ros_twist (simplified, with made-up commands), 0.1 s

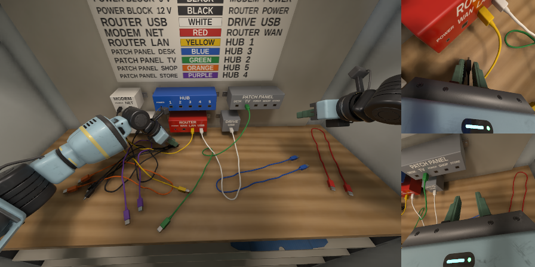R 588 -351 222, 76 8 -64, 10 -100 -1, 34. L 655 121 34, 31 -47 -83, -82 -57 2, 20. Base. Head 0 40. Camera 186 0 479, 76 0 -64, 0 -100 0

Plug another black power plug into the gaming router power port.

right_twist: {linear: {x: 0.000, y: 0.000, z: 0.000}, angular: {x: 0.00, y: 0.00, z: 0.00}}
right_gripper: {position: 0.034}
left_twist: {linear: {x: 0.004, y: -0.014, z: -0.010}, angular: {x: 0.00, y: 0.00, z: 0.29}}
left_gripper: {position: 0.018}
cmd_vel: {linear: {x: 0.000, y: 0.000}, angular: {z: 0.00}}
head: {pan: 0.00, tilt: 0.00}
